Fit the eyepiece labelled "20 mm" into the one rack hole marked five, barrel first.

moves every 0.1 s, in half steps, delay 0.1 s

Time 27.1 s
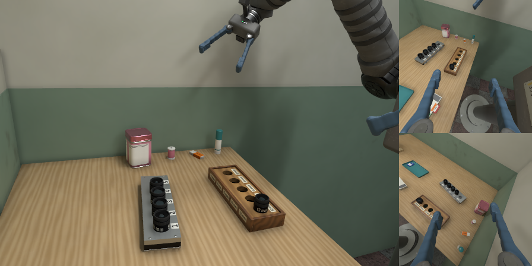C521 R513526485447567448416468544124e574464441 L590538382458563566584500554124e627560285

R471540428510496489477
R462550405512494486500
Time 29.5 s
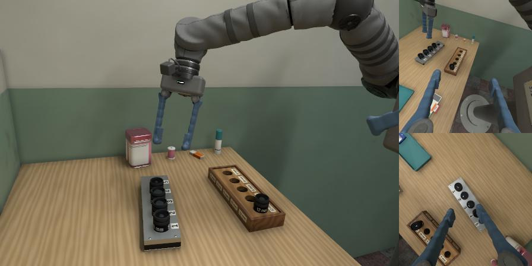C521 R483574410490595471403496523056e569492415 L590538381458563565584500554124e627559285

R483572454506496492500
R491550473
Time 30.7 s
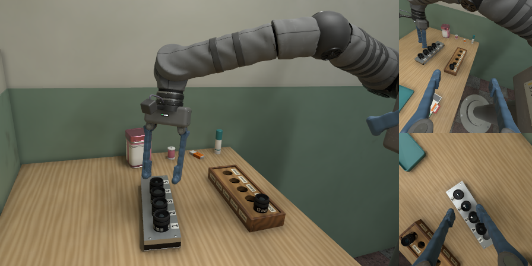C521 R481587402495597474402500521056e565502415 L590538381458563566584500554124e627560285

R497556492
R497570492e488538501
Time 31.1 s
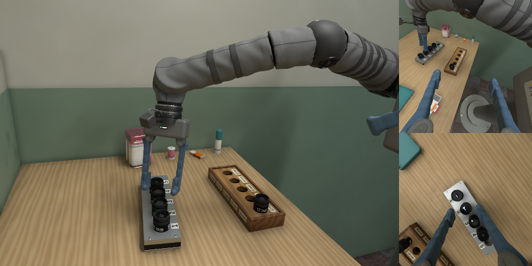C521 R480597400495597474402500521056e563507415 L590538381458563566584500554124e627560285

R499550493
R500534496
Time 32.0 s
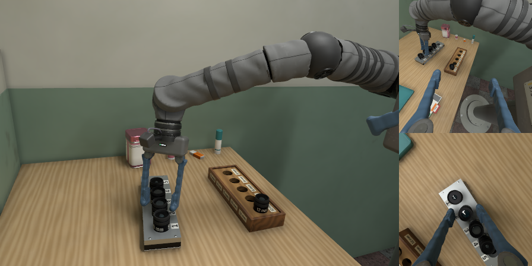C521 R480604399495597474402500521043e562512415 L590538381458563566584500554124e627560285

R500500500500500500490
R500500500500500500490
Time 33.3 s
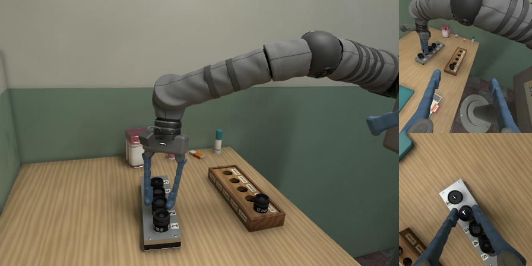C521 R480601399495597474402500521036e563510415 L590538381458563566584500554124e627560285

R494418521
R491414545e498446526
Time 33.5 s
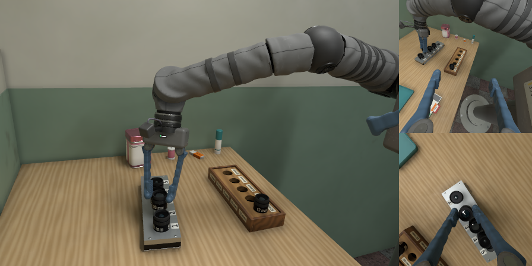C521 R480596400495597474402500521036e563506415 L590538381458563566584500554124e627560285

R482432581e486454542
R477460609
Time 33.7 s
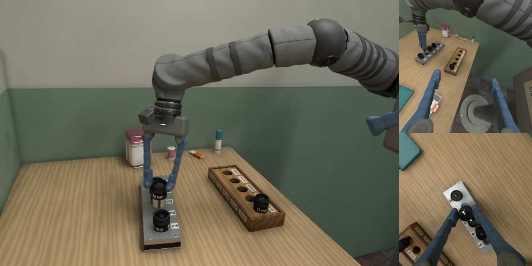C521 R479588403494597474402500521036e563502418 L590538381458563566584500554124e627560285

R473484627501498498500e467498557
R472498633
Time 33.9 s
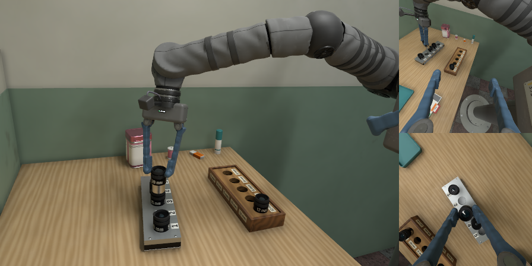C521 R477585412495597474402500521036e560501423 L590538381458563566584500554124e627560285

R473514627
R475530615e465534552
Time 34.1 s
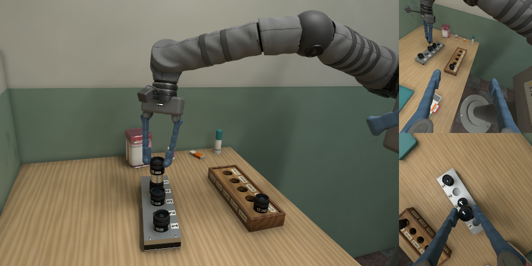C521 R475585423495597475402500520036e557502428 L590538381458563566584500554124e627560285

R482546581
R490552547
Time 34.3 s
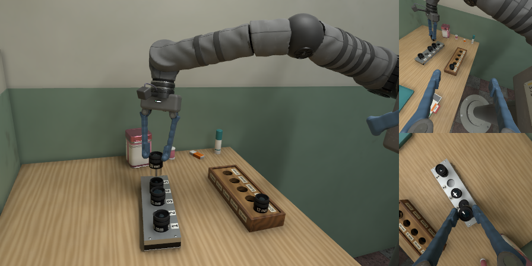C521 R473588432496597475402501520036e554506432 L590538382458563566584500554124e627560285

R496544518
R499530506
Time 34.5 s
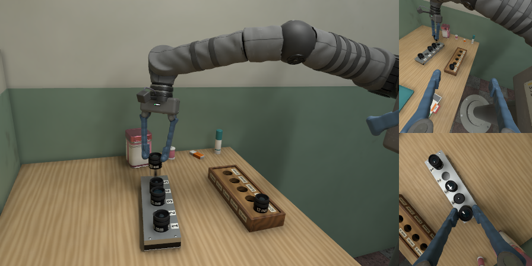C521 R472592436496597475402501520036e553509433 L590538381458563566584500554124e627560285

R499516502
R500506500
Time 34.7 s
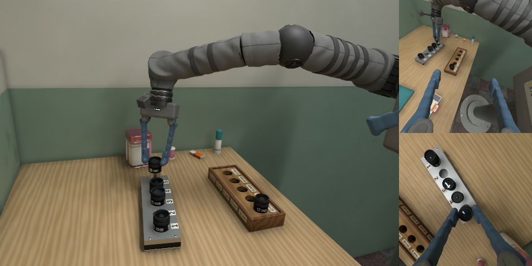C521 R472595436495597475402500520036e553510433 L590538382458563566584500554124e627560285

hold
hold
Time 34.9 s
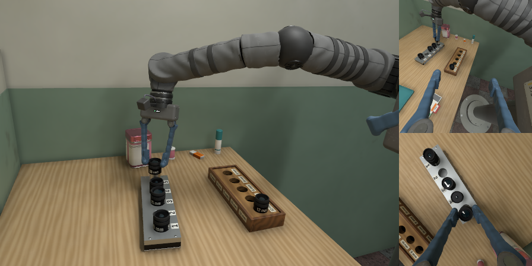C521 R472595436495597475402500520036e553510432 L590538382458563566584500554124e627560285

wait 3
R502506501
R502510501499500502500
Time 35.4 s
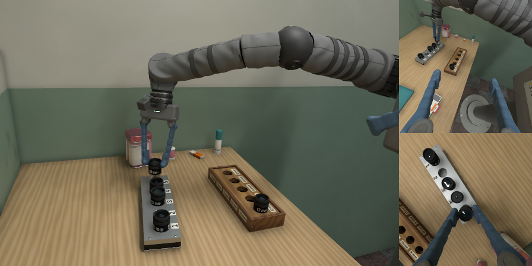C521 R472595436495597475402500520036e553510432 L590538382458563566584500554124e627560285

R503514499
R501514498
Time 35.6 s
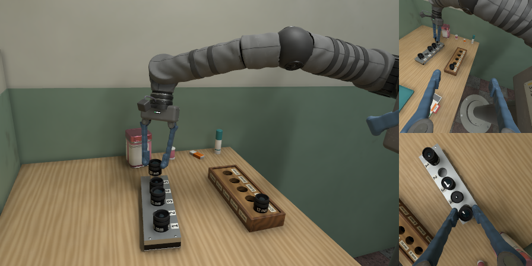C521 R472596436495597474402500520036e553510432 L590538382458563566584500554124e627560285

R500516500
R499518502
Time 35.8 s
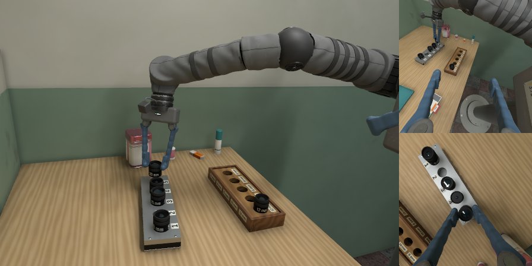C521 R472598436495597474402500520036e553511432 L590538381458563566584500554124e627560285

R499522502
R500526500
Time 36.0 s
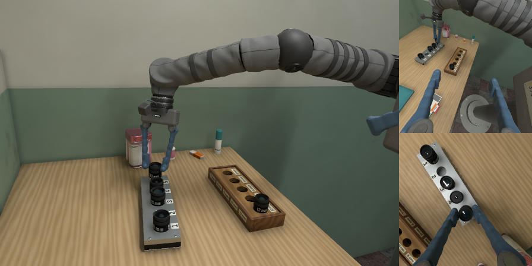C521 R472599436495597474402500520036e553512432 L590538382458563566584500554124e627560285

R500524500
R500522500
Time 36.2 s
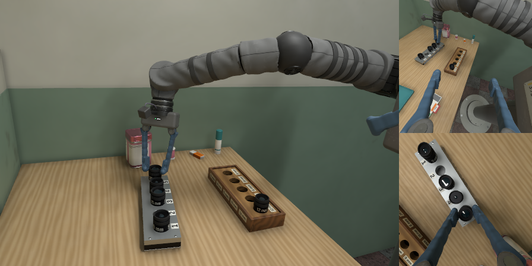C521 R472601436495597474402500520036e553513432 L590538381458563566584500554124e627560285

R500518500
R500514500
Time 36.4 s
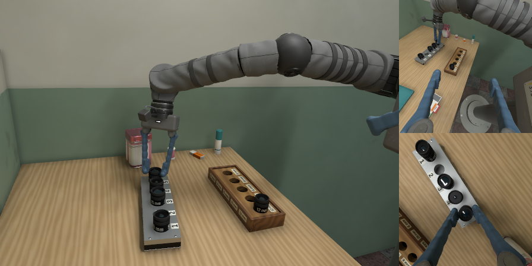C521 R472603436495597475402500520036e552514432 L590538381458563566584500554124e627560285

R500508500
hold
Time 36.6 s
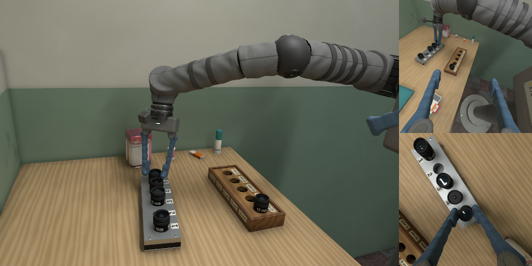C521 R472604436495597474402500520036e552515432 L590538381458563566584500554124e627560285

hold
R500504500500500500516
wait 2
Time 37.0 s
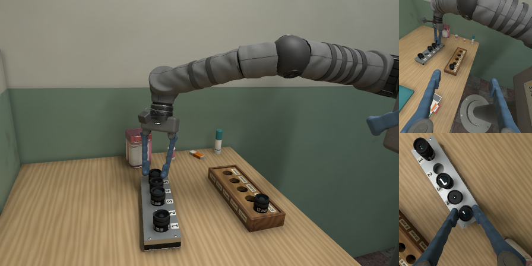C521 R472604436495597474402500520038e552515432 L590538381458563566584500554124e627560285

hold
hold
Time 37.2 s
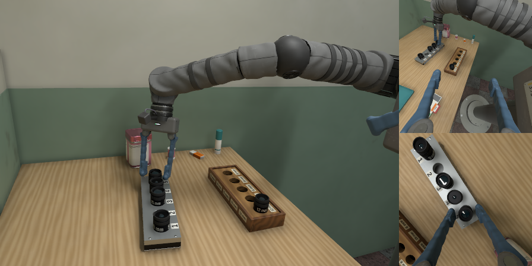C521 R472604436495597474402500520053e552515432 L590538381458563566584500554124e627560285

hold
R500490500
R502472501
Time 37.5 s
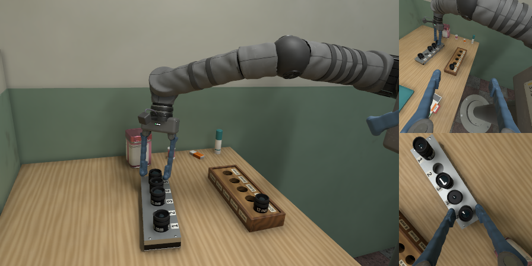C521 R472604436495597474402500520053e552515432 L590538381458563566584500554124e627560285

R507444504500500500532
R517416506
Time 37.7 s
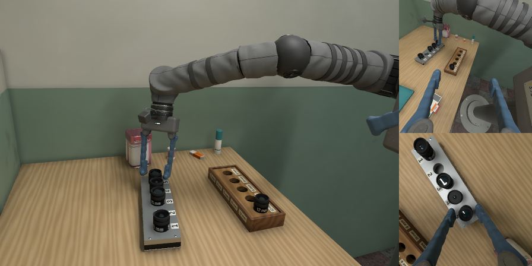C521 R472602436495597474402500520053e553513432 L590538382458563566584500554124e627560285

R534398508500500500540
R549392509500500500540
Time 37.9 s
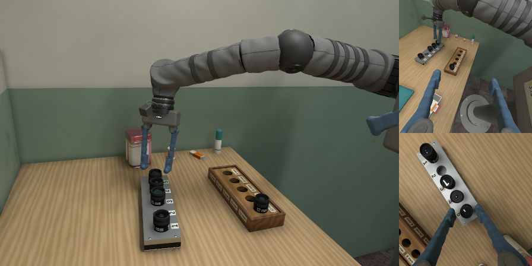C521 R474595437494596474402499520053e555507430 L590538382458563566584500554124e627560285

R555404507501500498540e543414468
R548424506501500498540
